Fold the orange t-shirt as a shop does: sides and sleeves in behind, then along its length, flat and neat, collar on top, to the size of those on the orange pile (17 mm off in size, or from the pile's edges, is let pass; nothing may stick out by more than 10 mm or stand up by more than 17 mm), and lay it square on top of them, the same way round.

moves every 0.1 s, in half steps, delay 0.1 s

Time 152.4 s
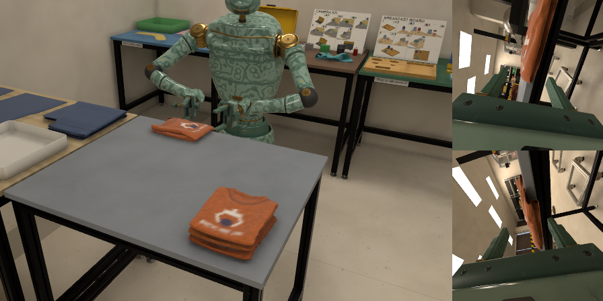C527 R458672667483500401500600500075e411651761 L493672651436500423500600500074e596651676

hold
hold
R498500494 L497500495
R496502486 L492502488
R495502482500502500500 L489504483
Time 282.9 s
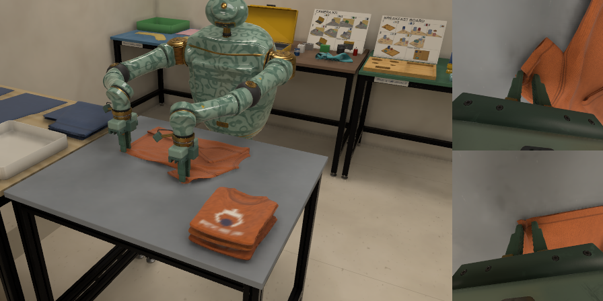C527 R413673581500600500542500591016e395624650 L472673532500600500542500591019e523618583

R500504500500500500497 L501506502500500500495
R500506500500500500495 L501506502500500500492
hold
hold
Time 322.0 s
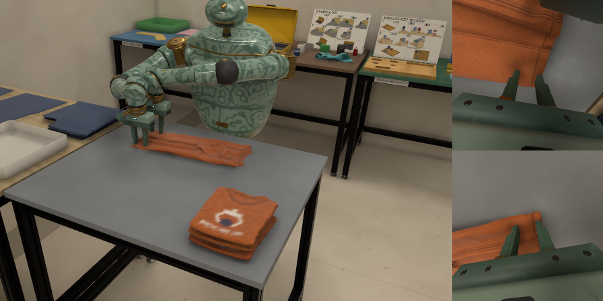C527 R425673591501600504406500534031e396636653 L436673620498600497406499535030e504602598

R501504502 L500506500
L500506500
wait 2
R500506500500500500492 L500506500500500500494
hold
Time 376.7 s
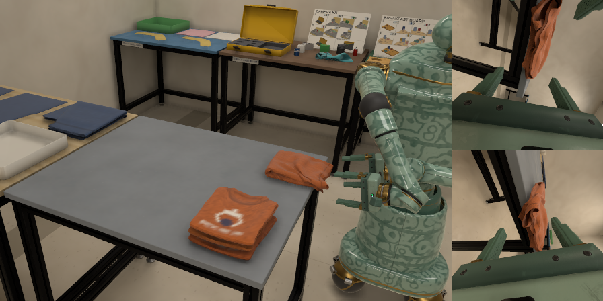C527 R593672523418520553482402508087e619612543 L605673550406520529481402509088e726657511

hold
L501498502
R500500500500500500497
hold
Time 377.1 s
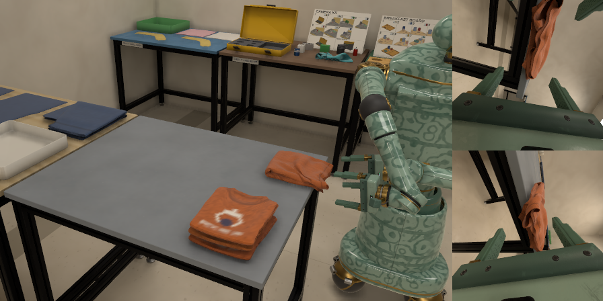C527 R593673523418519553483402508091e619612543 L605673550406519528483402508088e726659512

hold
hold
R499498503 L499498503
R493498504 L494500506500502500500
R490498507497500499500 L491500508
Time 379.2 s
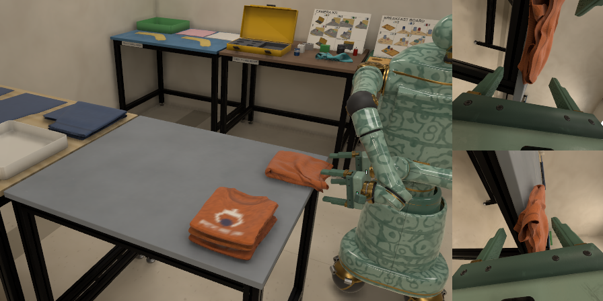C527 R583673528418520553482402509088e610611546 L596673556406519529483402508088e717659517

R489498505 L492498505
R489498505 L490498507
R490500507 L490498507
R492498505 L492500505
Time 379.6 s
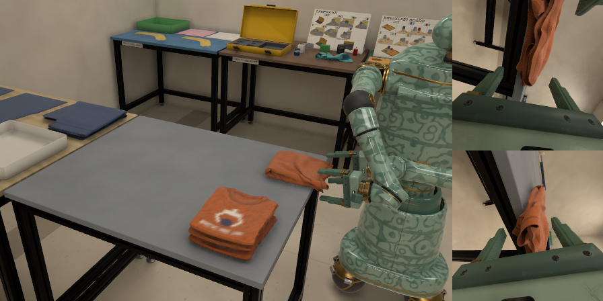C527 R581673529418520553482402509088e607611547 L594673557406519529483402508088e714659518

R492498505 L491500504
R490498507 L492498505
R492500505 L492498505
R493498504 L493500504
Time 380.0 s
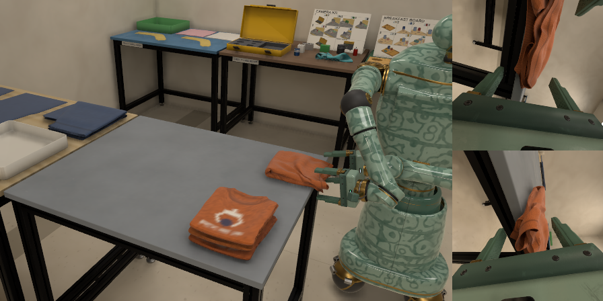C527 R579673530418520553482402509088e606610547 L592673558406519529483402508088e713659519

L497500502
R498498501
hold
hold
R501500502500500500497 L499496503500500500496
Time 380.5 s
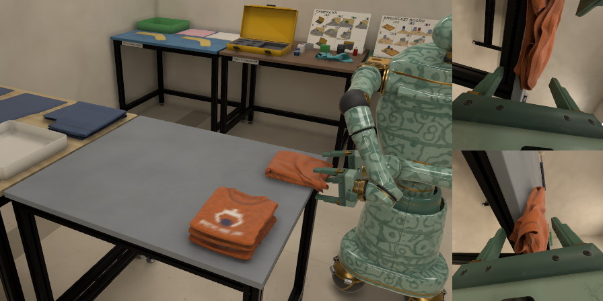C527 R578673530418519553482402509088e605610548 L591673558406519529483402508088e712658520

R497498502 L498494501
R495496503501500502495 L497492502500500500495
R497494502 L497492502
R500492500500500500493 L499490503500500500493
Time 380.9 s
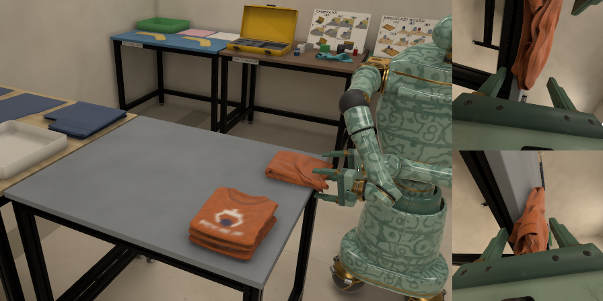C527 R577673530418519553483402508079e605610548 L590672559406519529483402508079e711658520

R501490502 L501490502e498492494
R501490502500500500492 L502492499500500500493e500492493
R503492501 L502492499e501496494
R504492500500500500493 L503490501500500500492e502498496
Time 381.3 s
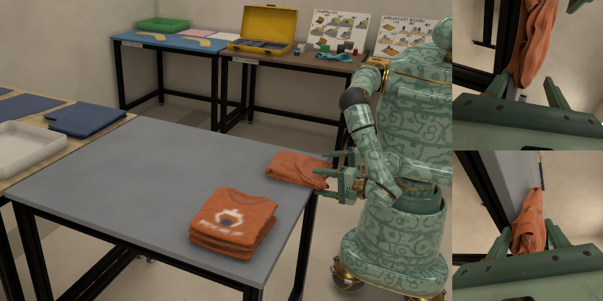C527 R577671530418519553483402508065e605608548 L590670558406519529483402508065e711657519

R503492501 L503492501e502498496
R503492501500500500493 L503492501498500501493e502498496
R502494499 L503494501e502498496
R502494499 L502494499500500500500
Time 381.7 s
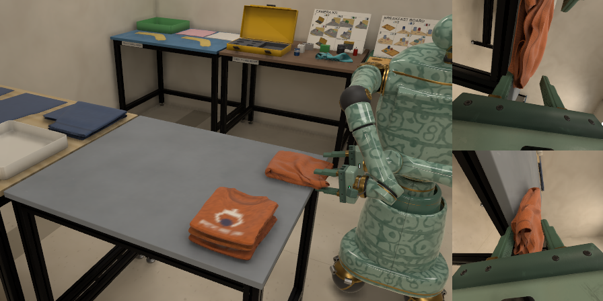C527 R578669530417519553483402508051e605607548 L591668558406519529483402508050e711656518

hold
hold
R501498502500500500496 L501500502500500500496
hold
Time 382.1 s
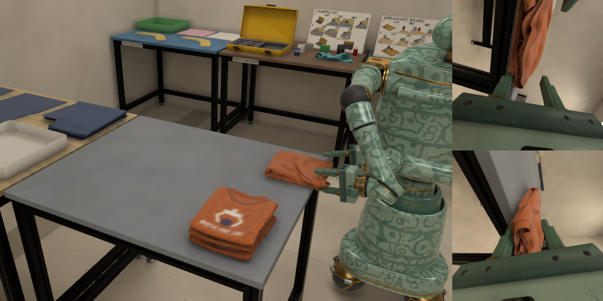C527 R578669530418519553483402508047e605607548 L591668558406519529483402508046e711656517

L503498501
R500498500
L500498500
hold
hold
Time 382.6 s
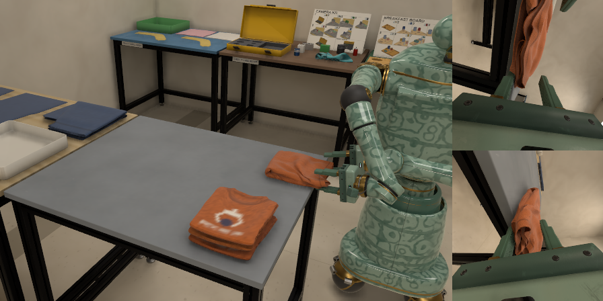C527 R578669530418519553483402508047e605607548 L591668558406519529483402508046e711656517

R501498502500500500493 L501498502500500500493
R501500502 L501500502
R500502500500502500492 L501504502500498500488
R500504500 L501506502
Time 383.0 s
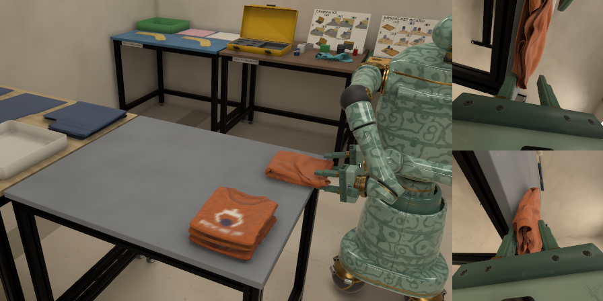C527 R578669530418519554483402508032e605607548 L591668558406519528483402508032e711656518

R501506502500500500492 L501506502500500500492
R503506501 L503508501
R503508501500500500490 L502508499500500500493
R503508501500500500490 L502508499
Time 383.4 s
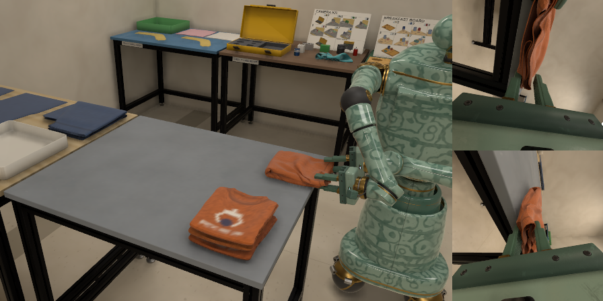C527 R578671530418519554483402508014e606609548 L591670558406519528483402508017e712657518

R503506501500500500497 L501506502500500500492
R503504501 L503506501
R502504499500500500496 L503504501500500500497
R500504500 L501504502
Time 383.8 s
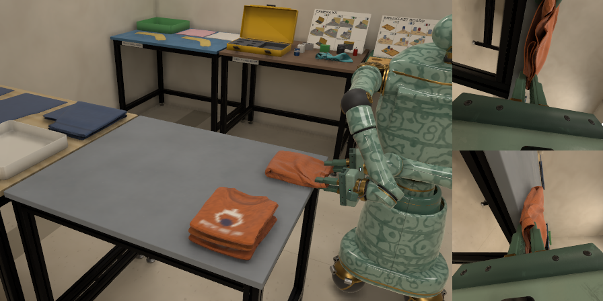C527 R578672530418519554483402508008e606610547 L592672558406519528482402508007e712658519

R501504502500500500497 L501504502
R501504502 L503504501
R503506501 L502504499
hold
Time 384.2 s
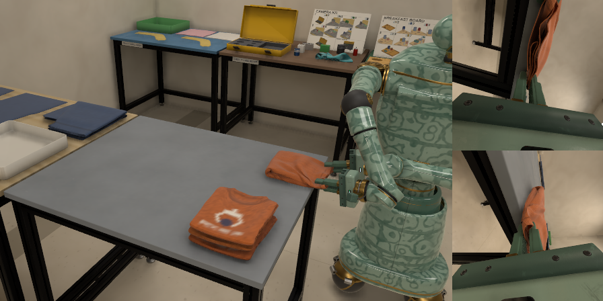C527 R578673530418518554483402508008e606611547 L592672558406519528483402508007e712659519

hold
hold
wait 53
R503500501 L500500500
R503498501 L502496499
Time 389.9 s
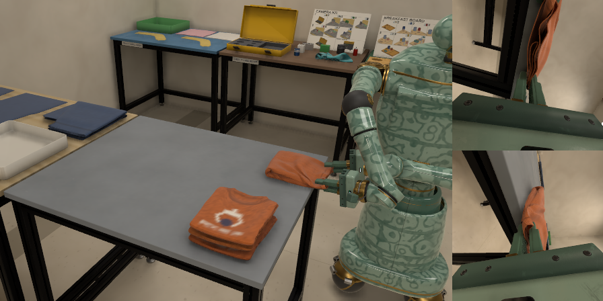C527 R579673530418518554484402508008e607611547 L592672558406519528483402508007e712659519

R503494501 L502492499
R501492502 L500490500
R500490500 L500488500
R500486500 L501486502
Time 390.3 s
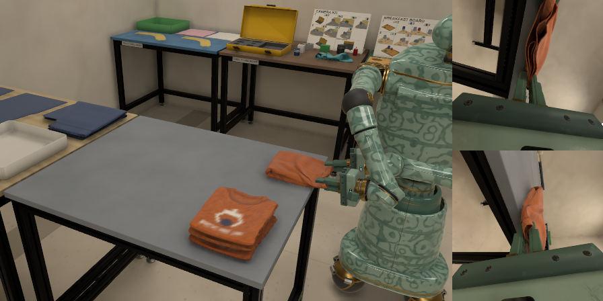C527 R579671530418519554483402508007e607609547 L592671558406519528482402508007e712658518

R501484502 L501484502
R501484502 L501484502
R500490500
L500496500
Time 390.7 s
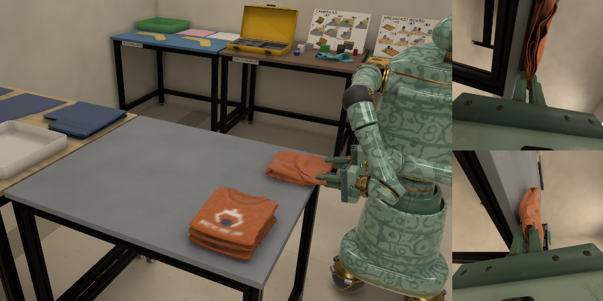C527 R579668530418519554483402508007e606606547 L592668558406519528482402508007e712657518

hold
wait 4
R503500501
hold
hold
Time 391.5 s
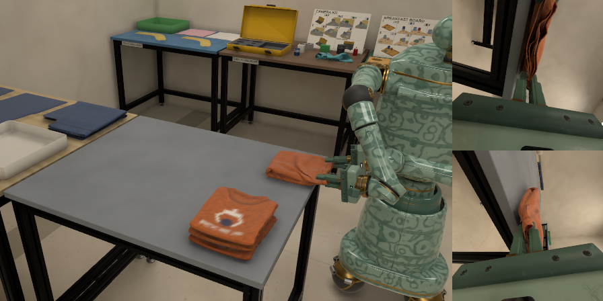C527 R579668530418519554483402508007e607606547 L592668558406519528482402508007e712657517

hold
R499490503498498497500 L500494500499500498500
R499482503496498493500 L500488500497502495500
R498480501496500491500 L499484503495502492500
R498480501496500491500 L499480503495500489500
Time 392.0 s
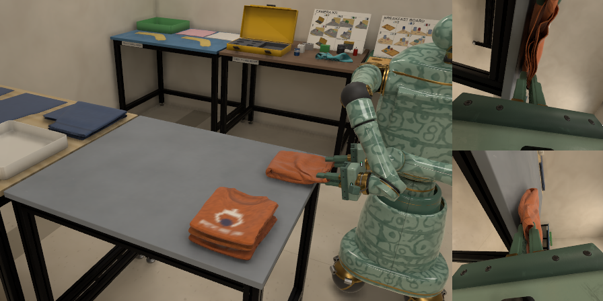C527 R579667530418522553480402509007e605604548 L592667558406521528481402509007e711654516

R498476501495500489500e484468513 L499476503494500487500
R498472501494500487500e486456516 L498472501493500485500
R499472503493500485500 L497470502493500485500
R499470503492500484500 L498468504494500483500e474432481
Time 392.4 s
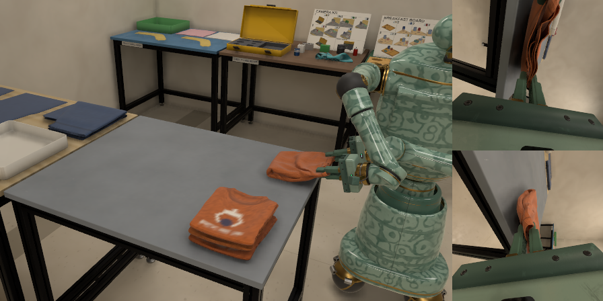C527 R578662530420531552471405513007e601597551 L592662558409531527472405514007e708645512

R498468501492500484500 L499470503494500483500e473426484
R498468501492502484500 L498468501492500484500
R498468501495502484500 L498468504492500484500
R498470504495500484500 L497470502492500484500
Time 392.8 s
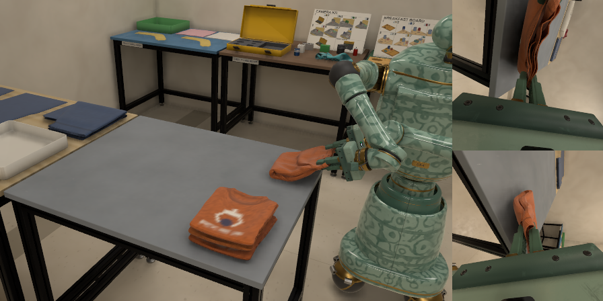C527 R578655530425544549460410519007e595589557 L591655558413544525460410518007e702630509

R497472502493500485500 L498470501493500485500
R498474501492500488500 L498472501494500487500
R498478501495500489500 L499476503495502489500
R499482503496500491500 L499482503496502491500
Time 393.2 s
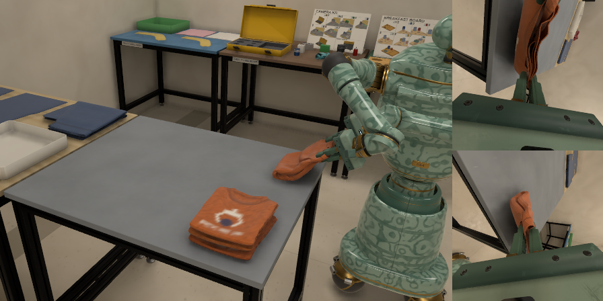C527 R577649530430554547450416523007e590585563 L590649558419554522450416523007e698617509

L500490500
R501496502
hold
R500498500
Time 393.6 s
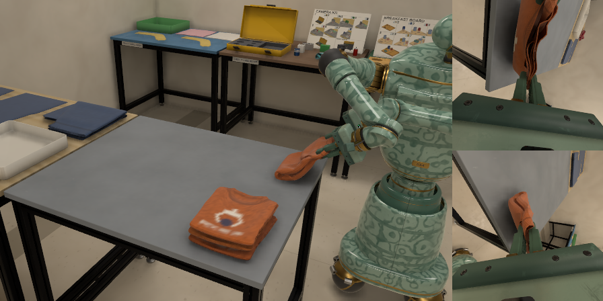C527 R577647530433558546447419524007e588583565 L590647558421558522447419525007e696613510

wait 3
L501498502
R501490502e506488501 L501490502e500498504
R502476503e512470504 L501478502e504500509
R504464502497500499500e518458505 L502466503498500501500e506496513
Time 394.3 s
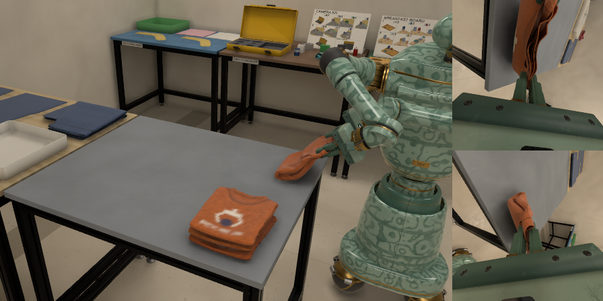C527 R577645530433558546447419524007e589582565 L590645558421558522447419525007e697613510

R504454502e520452509 L502456503e506488517
R501446502e521446510 L501446502e507478519
R501446502e520450509 L501446502e507472519
R501454502e514458507 L501454502e506470517
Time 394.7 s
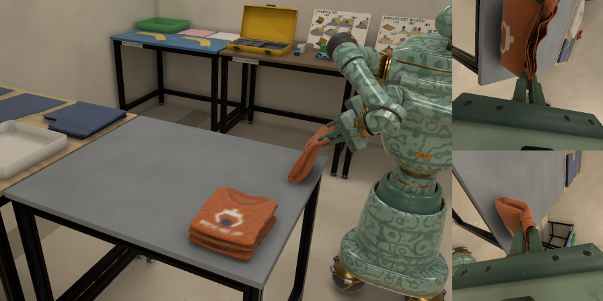C527 R577634531433558546447419525007e593571567 L591635559421558521447419525007e698610514

R501458502e513464506 L500458500e506468517
R500456500e513462506 L500458500e506468517
R500456500e513462506 L501456502e506468517
R501460502e512466507 L501458502e505468516
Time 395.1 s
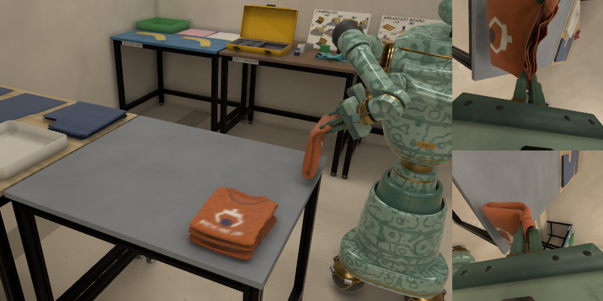C527 R577624531433558546447419525007e597562568 L590625559421558521447419525007e700602517

R501462502e510468505 L500460500e505470516
R502460499e510466505 L500460500e504470517
R502458499e510468505 L503460501e504470517
R501458502e510468505 L503460501500498500500e504470517
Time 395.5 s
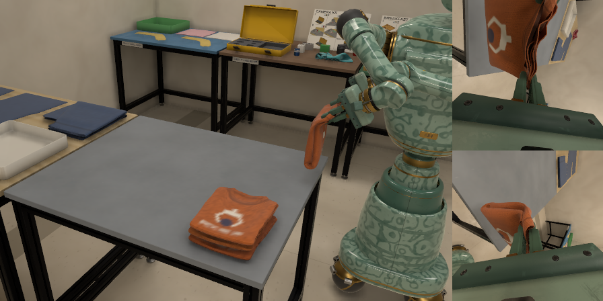C527 R577616531433558546447419525007e599554569 L590616559421558522447419525007e701596521

R500460500e509468503 L500460500e504472517
R500468500e508474502 L500466500e503478519
R500480500e506482501 L500480500e505486518
L500492500e500500512
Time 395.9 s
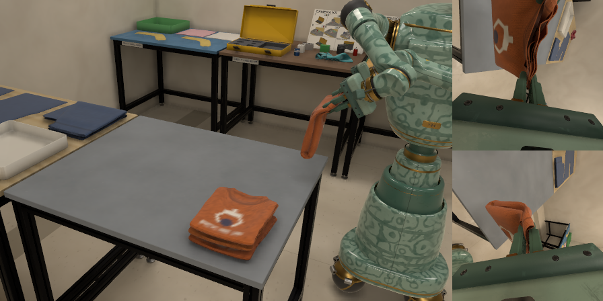C527 R577608531433558546447419525007e602547570 L590608559421558521447419525007e702590525

Le499506506
R500498500502500499500
R502496499 L500496500500500500500
hold
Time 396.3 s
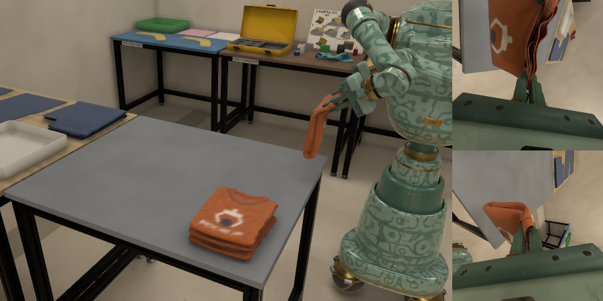C527 R577608530433558546447419525007e602547570 L590608559421558521447419525007e702590527

hold
hold
hold
hold
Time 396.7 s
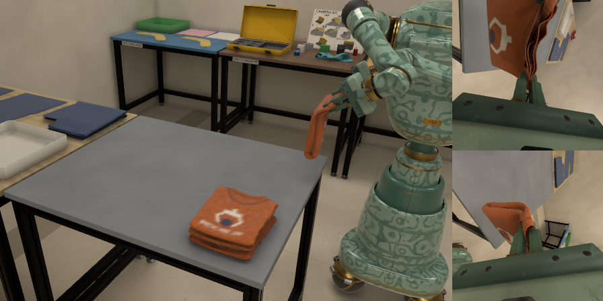C527 R577608530433558546447419524007e602547570 L590608559421558521447419525007e702590527

hold
hold
hold
R504496500499500498500 L506498498500502496500
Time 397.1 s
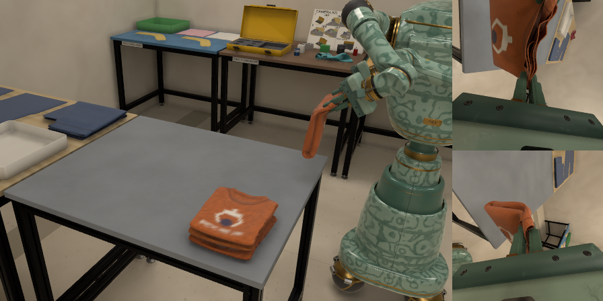C527 R577608530433558546447419524007e602547570 L590608559421558521447419525007e702590527

R509496496498500497500 L512496497498502494500
R513496494496502493500 L516496495497500495500
R515496493496502493500 L516496492496500493500
R516496492496502491500 L515496490496502491500
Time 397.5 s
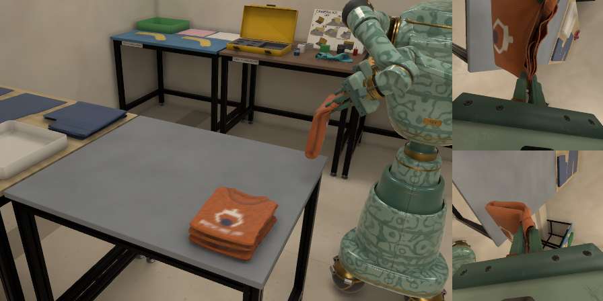C527 R579608529435561545444421527007e602546570 L593608557424561520444421526007e703588525

R516496492496502491500 L518496491496502491500
R518496491493502490500 L520496490495502489500
R518496488493502490500 L521494489495504489500
R520496487495504489500 L522496486495504489500
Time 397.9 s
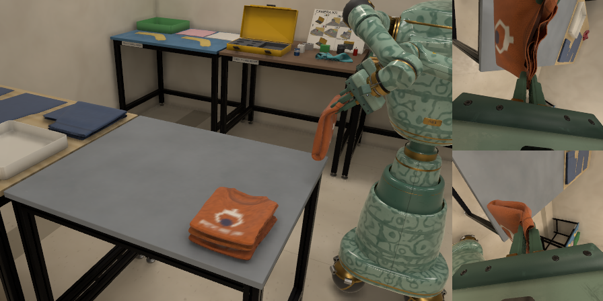C527 R583607527441568544438427531007e603546570 L597607555430568520438427530007e704584523

R522496486494504487500 L525496484494504487500
R524496485493502485500 L527496483493504485500
R524494485493504485500 L527494483493504485500
R524494482493506485500 L529496482493504485500
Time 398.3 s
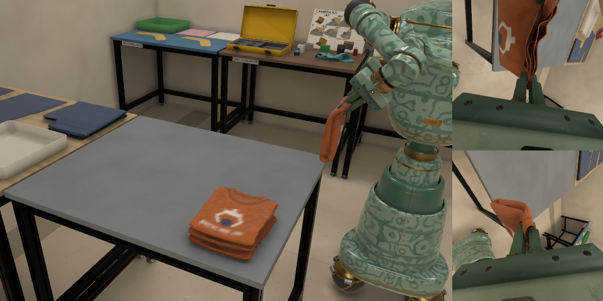C527 R588606523449575542433435535007e604546569 L602606551436575518433434535007e705580521

R526496481491506487500 L531496478492504484500
R527496480490504485500 L531496478492506484500
R527496480491504482500 L533494477489506483500
R528496477491506482500 L533494474489506483500
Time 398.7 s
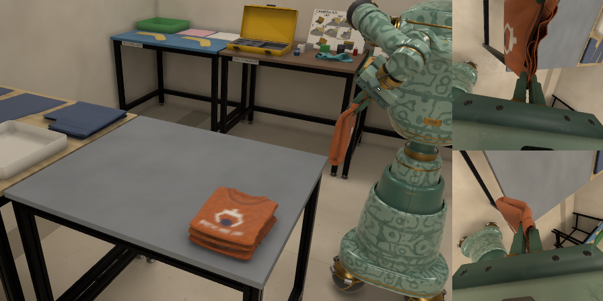C527 R593605519459583539427445541007e605546568 L609606546446583516428445541007e707575519

R529496474489508483500 L536496472491508482500
R530494473488508482500 L539496468490508480500
R531494470487508480500e504514495 L539496465487508480500
R532496468485510481500e505520490 L540494462487510480500
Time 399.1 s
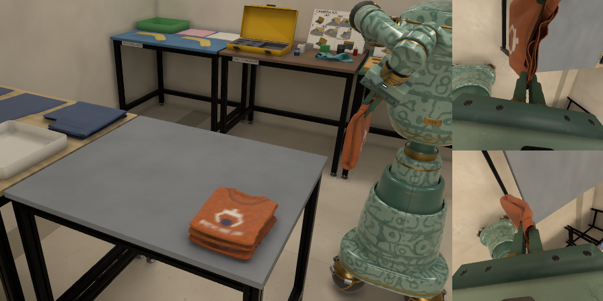C527 R600605513473590534423459549007e607548566 L617605539458590511424459550007e709570517

R530496466485512481500 L541496460487512480500
R532496465485512481500 L541496457484512479500
R532496465485512481500e513518487 L541496457484512479500
R529494464485512481500e512524490 L541496457485512481500
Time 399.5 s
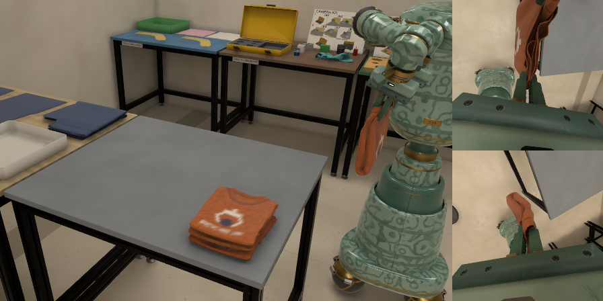C527 R607604505490596525423476560007e610552564 L626604529473596503424477560007e711564516

R528496463484512482500e511522491 L540496455485512481500
R529498464482512483500e503518493 L537496457484512479500
R528496465482512483500e501518494 L535496458483512480500
R524496468484512482500 L533498459482512483500
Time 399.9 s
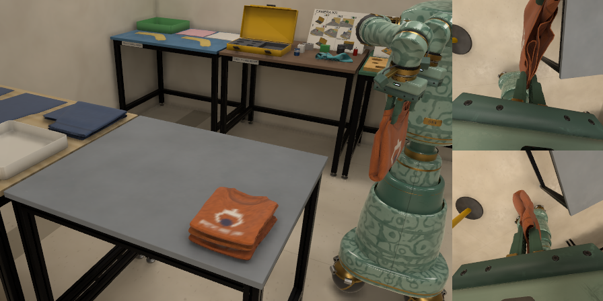C527 R613604497505599514427494569007e612556561 L634603519487599494428495569007e713560515

R524498468484512482500 L533496459482512483500
R523496466482512483500 L532496458482510483500
R522496467480512484500 L531496459483510485500
R521496470481512486500 L529498460483512485500
